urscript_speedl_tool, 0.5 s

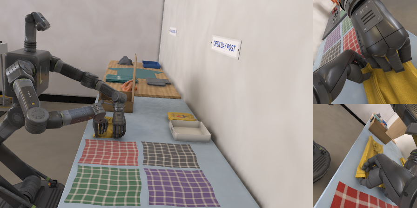R -279 656 1544, 0 99 13, -3 -13 99, 27, tips 15 23 125, 21 64 125, 4 66 125, -12 64 122, -28 66 109. L -176 658 1552, -1 100 7, -17 -7 98, 22, tips 15 -27 125, 21 -64 126, 4 -65 126, -12 -64 122, -28 -65 109. Base. Camera 674, 3 28 96, 100 -10 0

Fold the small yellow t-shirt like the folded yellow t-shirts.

speedl(in_tool([0.000, 0.000, 0.000, 0.00, 0.00, 0.00]), a=5) # right
rq_move(234) # right
set_thumb([0.000, 0.013, 0.000]) # right
set_index([0.000, -0.018, 0.001]) # right
set_middle([0.000, -0.015, 0.000]) # right
set_ring([0.000, -0.018, 0.000]) # right
set_little([-0.001, -0.016, 0.000]) # right
speedl(in_tool([0.000, 0.000, 0.000, 0.00, 0.00, 0.00]), a=5) # left
rq_move(255) # left
set_thumb([0.000, -0.003, -0.001]) # left
set_index([0.000, 0.017, 0.000]) # left
set_middle([0.000, 0.015, -0.001]) # left
set_ring([0.000, 0.019, 0.000]) # left
set_little([-0.001, 0.016, 0.000]) # left
set_base([0.000, 0.000, 0.000])
